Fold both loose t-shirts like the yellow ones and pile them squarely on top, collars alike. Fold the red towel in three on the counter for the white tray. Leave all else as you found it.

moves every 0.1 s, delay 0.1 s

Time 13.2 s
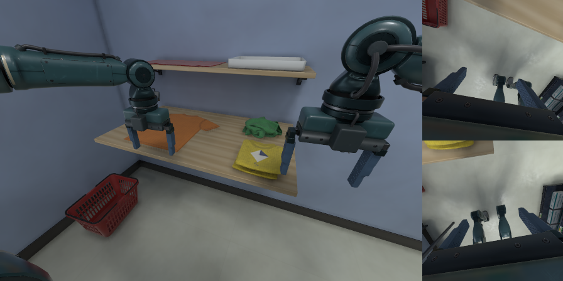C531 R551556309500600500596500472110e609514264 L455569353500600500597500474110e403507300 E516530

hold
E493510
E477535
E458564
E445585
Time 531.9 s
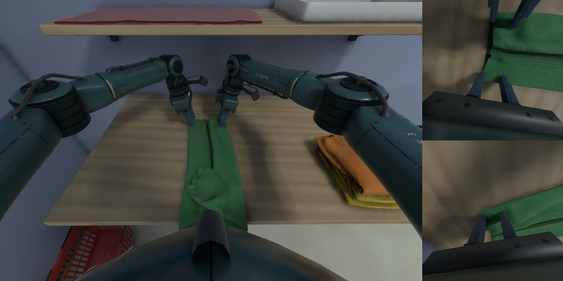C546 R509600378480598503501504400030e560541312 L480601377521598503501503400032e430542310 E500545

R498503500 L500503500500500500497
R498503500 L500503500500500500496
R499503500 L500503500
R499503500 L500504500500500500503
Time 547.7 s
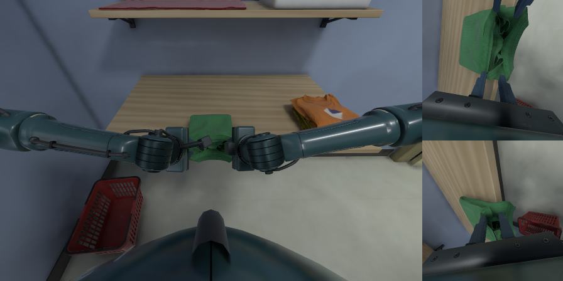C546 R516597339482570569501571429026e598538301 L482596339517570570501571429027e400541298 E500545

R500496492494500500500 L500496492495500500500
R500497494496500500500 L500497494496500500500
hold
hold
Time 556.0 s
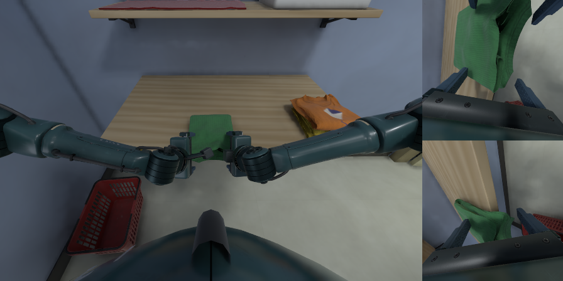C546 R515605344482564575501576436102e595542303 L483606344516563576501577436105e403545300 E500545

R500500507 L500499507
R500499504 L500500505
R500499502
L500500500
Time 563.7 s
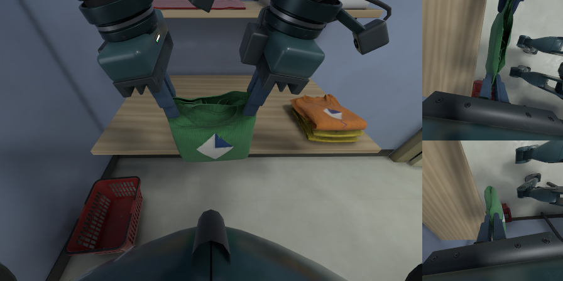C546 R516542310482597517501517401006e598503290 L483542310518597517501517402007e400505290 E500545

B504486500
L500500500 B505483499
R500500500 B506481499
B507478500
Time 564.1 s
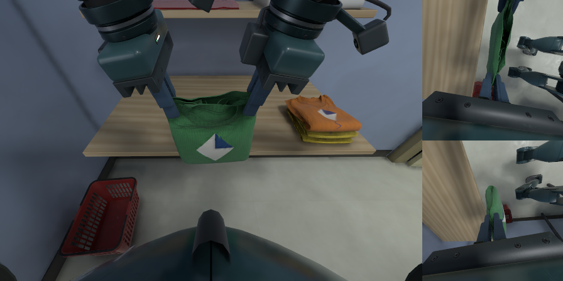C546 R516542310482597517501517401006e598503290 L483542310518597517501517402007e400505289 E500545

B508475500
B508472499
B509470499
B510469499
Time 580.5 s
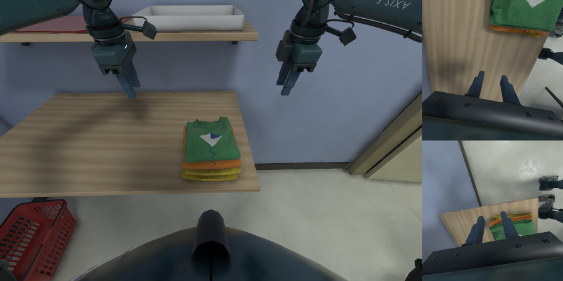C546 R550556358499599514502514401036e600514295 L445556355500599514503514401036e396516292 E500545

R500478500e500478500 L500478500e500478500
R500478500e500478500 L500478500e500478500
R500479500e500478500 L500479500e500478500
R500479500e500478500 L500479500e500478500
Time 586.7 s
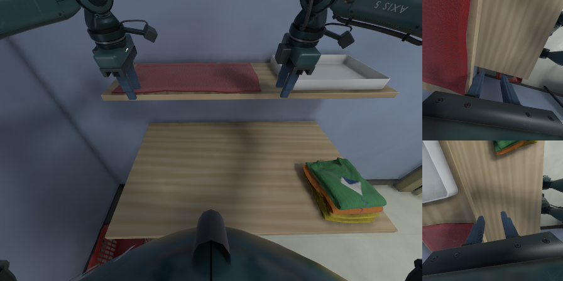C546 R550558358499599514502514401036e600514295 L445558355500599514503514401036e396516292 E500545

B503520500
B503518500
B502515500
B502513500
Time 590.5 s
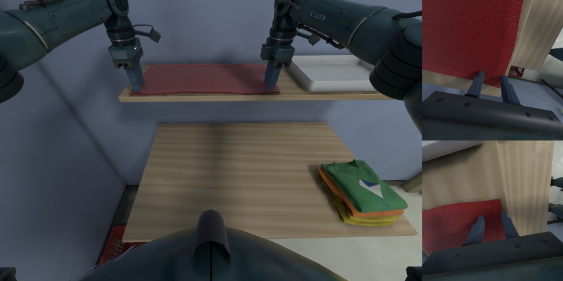C546 R547565380500600502502502400036e572520309 L439565377500600502503502400036e417521305 E500545

R500503500 L500504500
R500503500 L500503500
R500503500 L500503500
R500503500 L500504500
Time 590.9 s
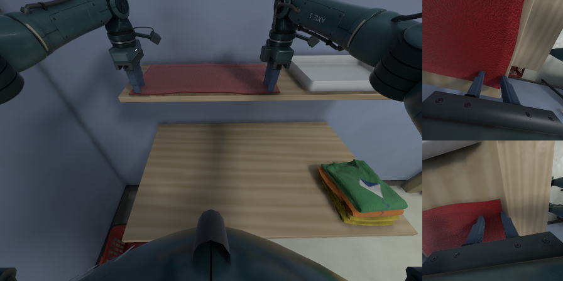C546 R547566380500600502502502400036e572521309 L439566377500600502503502400036e416522305 E500545

R500503500 L500504500
R500503500 L500504500
R500504500500500500497 L500504500500500500497
R500504500499500500490 L500504500500500500490
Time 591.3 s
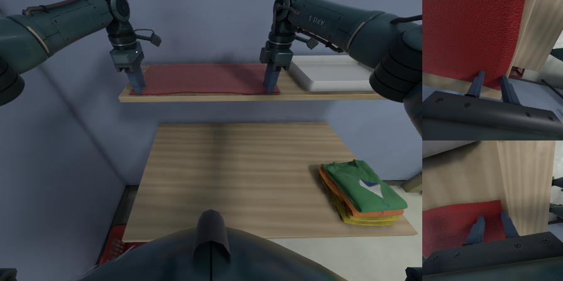C546 R547567380500600502502502400036e573521309 L439567377500600502503502400036e416523305 E500545

R500504499499500500490 L500504500500500500495
R500504499500500500497 L500504499500500500497
R500503498
R500504498500500500494 L500504498500501500494
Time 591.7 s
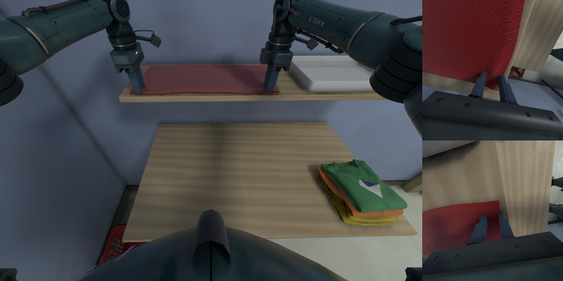C546 R547567380500600502502502400025e573521309 L439567376500600502503502400026e415523305 E500545

R500504498
R500504499499500500496 L500504499499500500496
R500503499 L500504498
R500504498499500500494 L500505498499500500495
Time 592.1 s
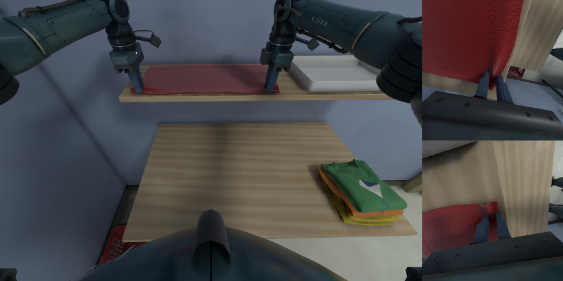C546 R547567379500600502502502400017e575521309 L439567376500600502502502400016e414523305 E500545

L499504498
R500504498500500500496 L499504498500500500497
R500504498 L500504498
R500504498499500500497 L500504498499500500497
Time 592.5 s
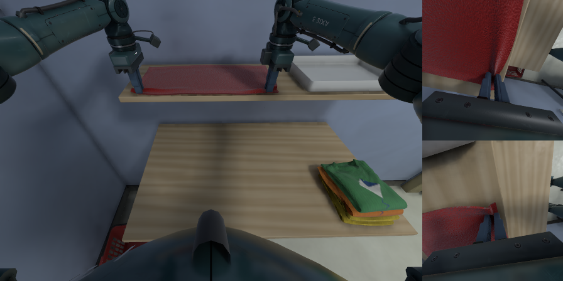C546 R547567378500600502502502400008e576521308 L439567375500600502502502400009e413523304 E500545

R500503498 L499504498
R500504498 L499505497
R500504497
L499504498
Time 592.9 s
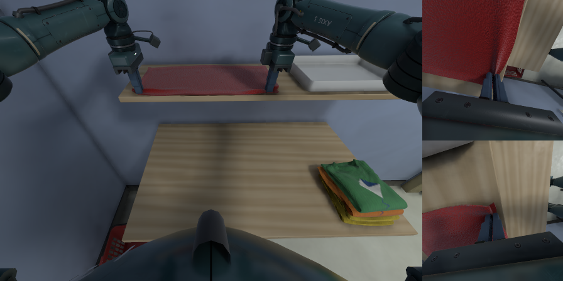C546 R547567377500600502502502400004e577521308 L439567374501600502502502400005e412523303 E500545

R500503499500500500490 L499504499499500501490
L499505499
R500504500
hold
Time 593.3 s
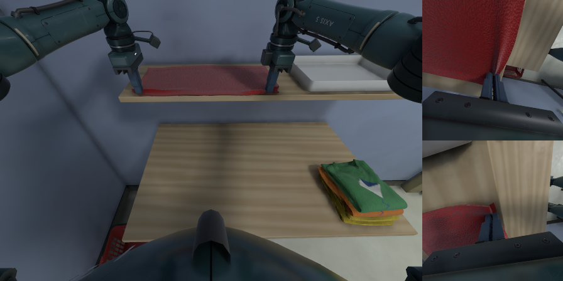C546 R547567377500600503502503400003e578521308 L439567373500600502502502400004e411523303 E500545

hold
R501501499 L499501499501500500500
R501497498501500499500 L499498497502500500500
R500492496503500499500 L499492495503500500500
R500486494505499500500 L500486494505500501500
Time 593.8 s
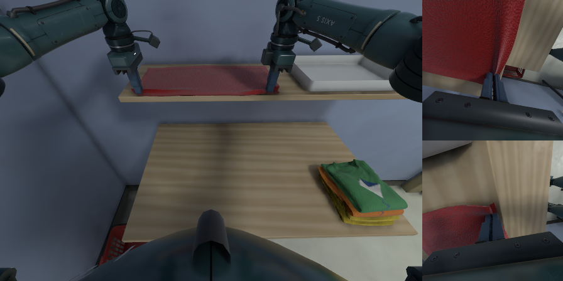C546 R548567376500600503502503400003e579520307 L439567373500600504502504400004e410522302 E500545

R501481492506499500500 L500481492506500501500
R501480491506500500500 L500480490506500500500
R500481490505500500500 L500480489506500500500
R500482488505500500500 L500481489505500500500
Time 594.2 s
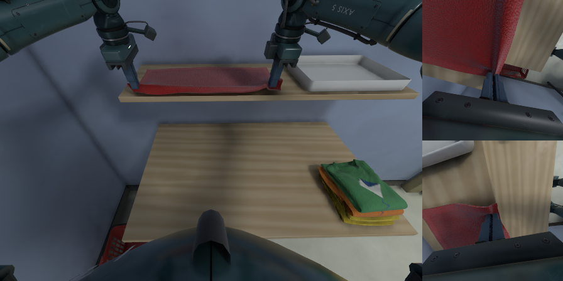C546 R548560373500599511503511401003e586516303 L439560370499599512502512401004e404519298 E500545

R500481487505500500500 L500482487505500500500
R501482486504500500500 L500482486505500500500
R500482486504500500500 L500482485504500500500e489489488
R500482485504500500500 L500482485504500500500e489491488
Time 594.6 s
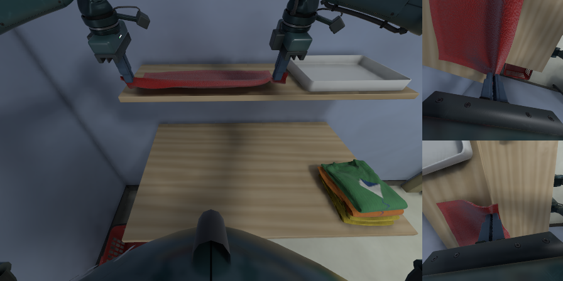C546 R548552368500598518503518402003e592512299 L439552364499598519502519402004e398517294 E500545

R501482485504500500500 L501483485504500500500e490493489
R501482486504500500500 L501483485504500500500
R500483486504500500500 L500483486504500500500
R500483486504500500500 L500483486504500500500
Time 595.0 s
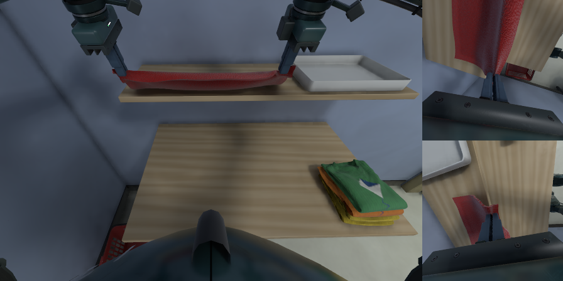C546 R548544361500597524503524403003e597509294 L440544358499597525502525403004e394513289 E500545

R500483485504500500500 L500483485504500500500
R500483486503500500500 L500483485504500500500
R500484487503500500500 L500484487503500500500
R500486489503500500500 L500487489502500500500
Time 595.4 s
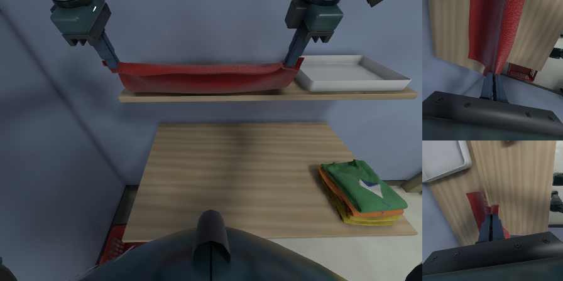C546 R548537355500595530502530405003e601506290 L440537351499595531502531405004e390511285 E500545

R501490491502500500500 L500490492502500500500
R501493494501500500500 L500493494
R500497497 L500497497501500500500
hold
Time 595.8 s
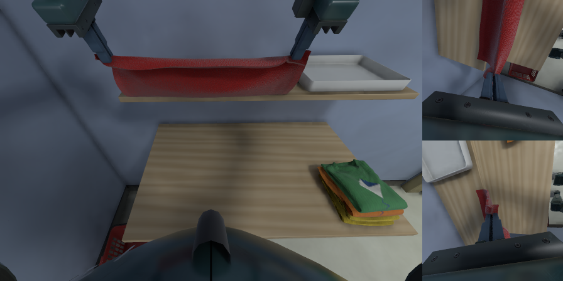C546 R548532351500594533502533406003e603505288 L440532348499594533502533406004e389510283 E500545

L500500500
hold
hold
hold
hold
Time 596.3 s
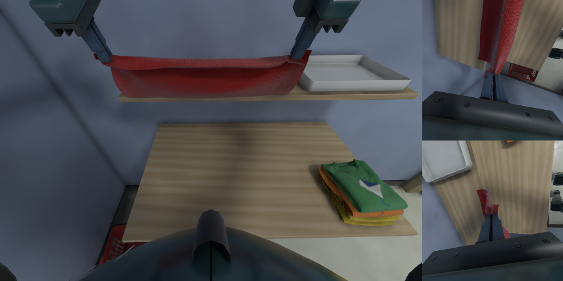C546 R548532351500594533502533406003e603504288 L440532347499594534502534406004e389510282 E500545

L501500500
hold
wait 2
B497500500
B486501502
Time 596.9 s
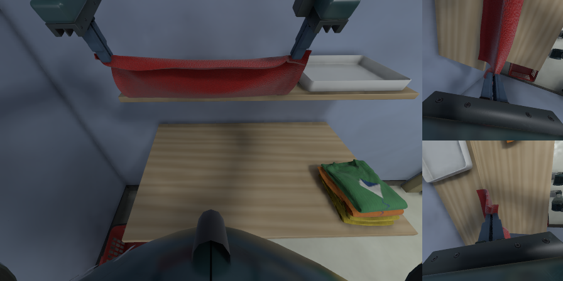C546 R548532351500594533502533406003e603505288 L440532347499594534502534406004e389510282 E500545

B471503504
B459505506
B456505506
B463504505
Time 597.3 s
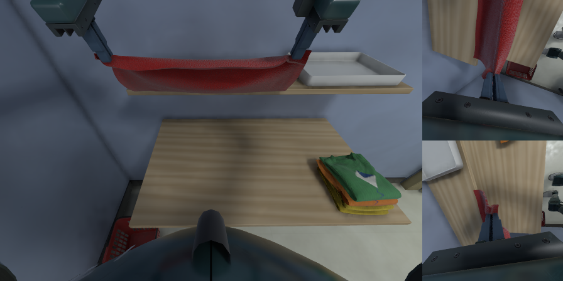C546 R548532351500594533502533406003e603505290 L440532347499594534502534406004e390510285 E500545

B479502503
L501502504500500501500
hold
hold
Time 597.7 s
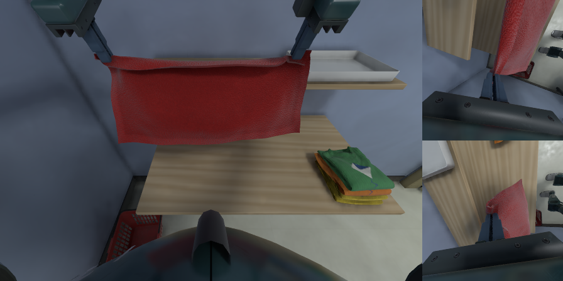C546 R548532351500594533502533406003e603505288 L440532347499594534502534406004e389510282 E500545

hold
hold
hold
hold
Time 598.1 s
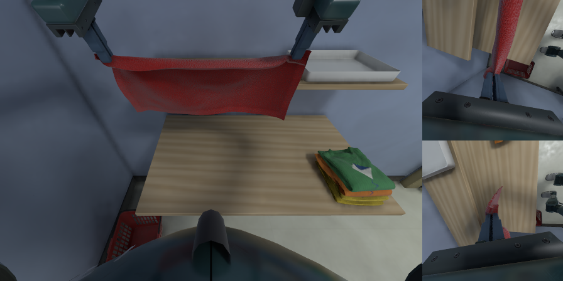C546 R548532351500594533502533406003e603505288 L440532347499594534502534406004e389510283 E500545

hold
R500501499 L500501499
R500505500e500505500 L500505500e500505500
R500512500e500512500 L500512500e500512500
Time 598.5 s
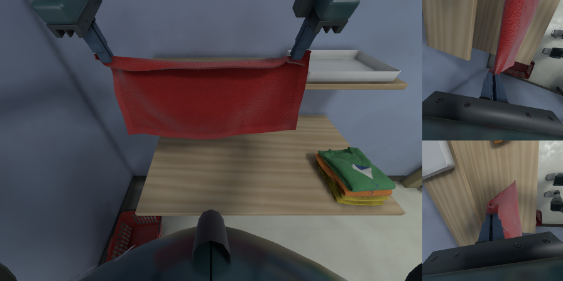C546 R548532351500594533502533406003e603504288 L440533347499594534502534406004e389510282 E500545

R500518501e500518500 L500518501e500518500
R500523500e501522500 L500523500e499522500
R500526500e502524500 L500526500e499524500
R500524500e501522500 L500524500e499522500
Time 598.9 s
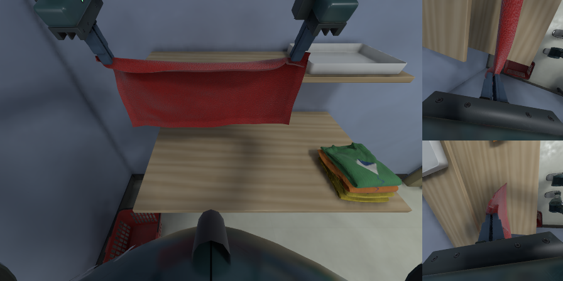C546 R548533351500594533502533406003e603504288 L440534347499594534502534406004e389509282 E500545

R501521500e500520500 L500521500e500521500
R501520500e500520500 L500520500e500520500
R500518500e500520500 L500519500e500519500
R500518500e500519500 L500518500e500519500
